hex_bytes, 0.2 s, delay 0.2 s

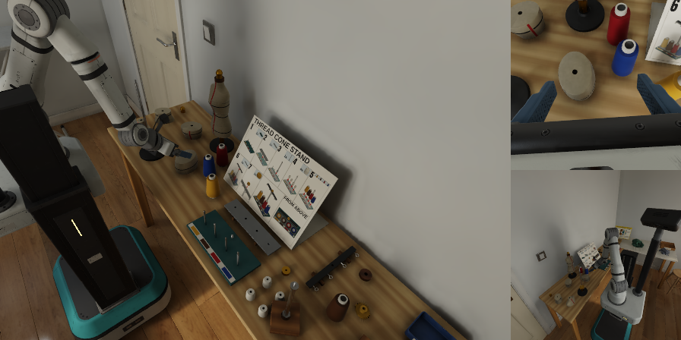R -256 750 883, 42 71 56, 80 0 -59, 101. Base. Camera 919, 3 69 72, 100 -5 0

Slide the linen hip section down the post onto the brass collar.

80080080080080080015E8BF800800
